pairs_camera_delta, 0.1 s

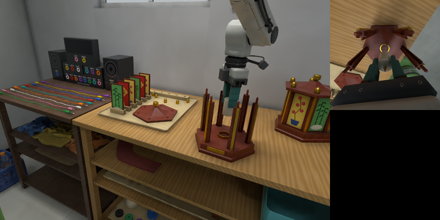R 223 -28 711, -3 92 38, 15 38 -91, 34. Base. Camera 415, 3 -92 -39

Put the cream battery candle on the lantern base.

position x=-1 y=+34 z=+15 rotation rx=+0.0 ry=+0.1 rz=-0.2 grip=-9 | base forward=+0 left=+0 turn_left=+0.0
